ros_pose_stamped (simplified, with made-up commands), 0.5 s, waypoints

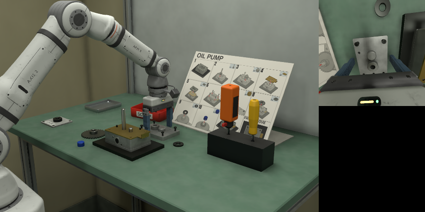R 665 16 24, 0 0 -100, -100 -8 0, 104. Camera -182 -963 491, 63 72 -29, 75 -66 -2
pose: {position: {x: 0.6650, y: 0.0161, z: 0.0237}, orientation: {x: 0.735, y: -0.678, z: -0.002, w: 0.000}}
gripper: {position: 0.1038}

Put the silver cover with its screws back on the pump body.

pose: {position: {x: 0.6646, y: 0.0168, z: 0.0156}, orientation: {x: 0.735, y: -0.678, z: 0.000, w: 0.000}}
gripper: {position: 0.0638}
